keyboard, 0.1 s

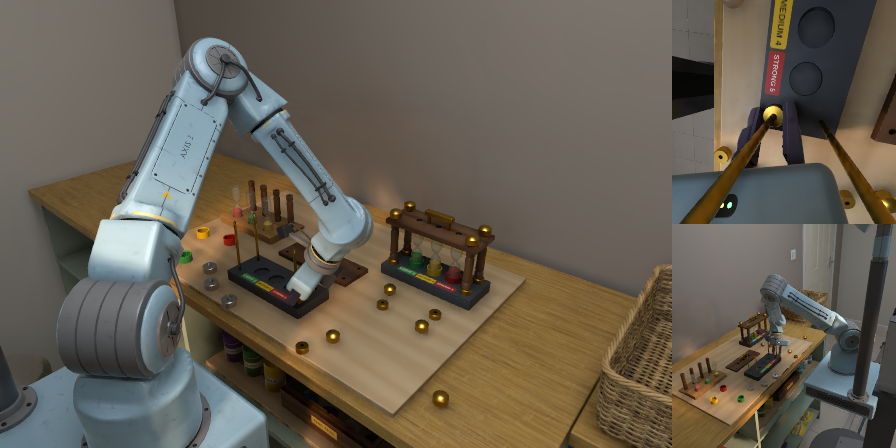R -76 560 814, -47 86 18, 36 0 93, 23. Base. Camera 614, 0 45 89, 100 1 0

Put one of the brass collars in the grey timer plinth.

> z10
